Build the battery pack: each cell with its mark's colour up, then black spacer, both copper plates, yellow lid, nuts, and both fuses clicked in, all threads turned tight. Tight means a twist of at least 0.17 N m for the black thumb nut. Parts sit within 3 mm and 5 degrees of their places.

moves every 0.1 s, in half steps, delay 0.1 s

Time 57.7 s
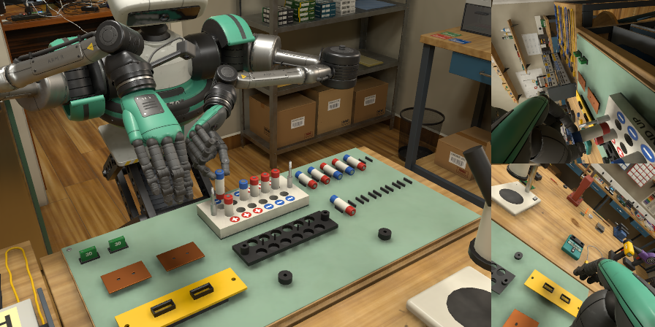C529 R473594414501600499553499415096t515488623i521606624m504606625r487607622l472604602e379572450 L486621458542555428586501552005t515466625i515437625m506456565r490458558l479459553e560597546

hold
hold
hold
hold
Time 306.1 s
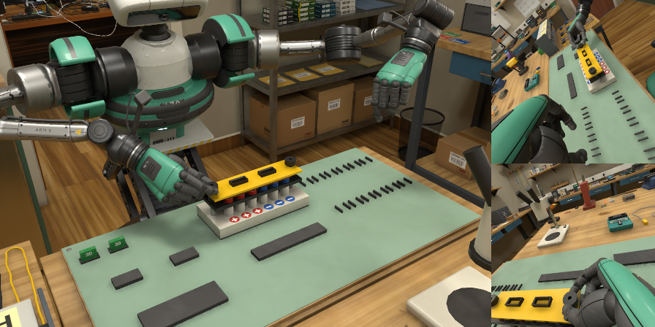C529 R484620450575557534542500409005t516536623i515567624m507544571r490540563l479540556e352588461 L576602488500600500574500567019t515477624i515430625m506457575r490460566l479461560e566588571

Rm500500497l501501498
Rm500500497r500500497l500500498
hold
R499498497500502500500t506542473i509455474m500500497r500501497l500500498
R500498500500512500500
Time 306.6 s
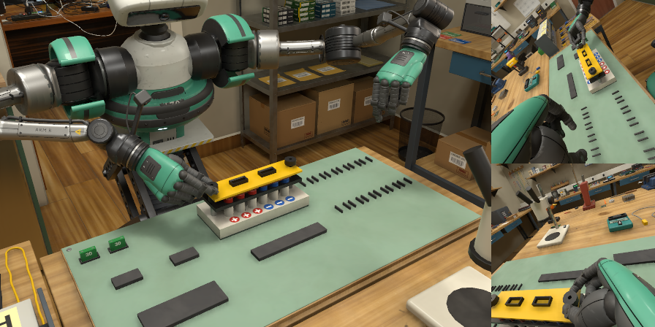C529 R484621450575557534541500409004t516536623i515568624m507544567r490540559l479540553e352588461 L576602488500600500574500567019t515477624i515430625m506457575r490460566l479461560e566588571

R499500502500524500500m500500497l500501498
R498500504500530500500r499501499
R499498502500528500500
R500498500500518500500t507541474m500501499r500501499l500501499
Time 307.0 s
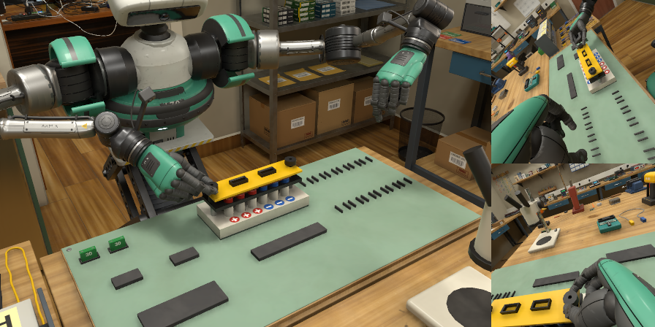C529 R484621451579557522526500403004t514538622i515569625m507544564r490541557l478541551e355589459 L576602488500600500574500567019t515477624i515430625m506457575r490460566l479461560e566588571

R499498497500508500500
hold
Rt509539475i509453473r499502499
hold
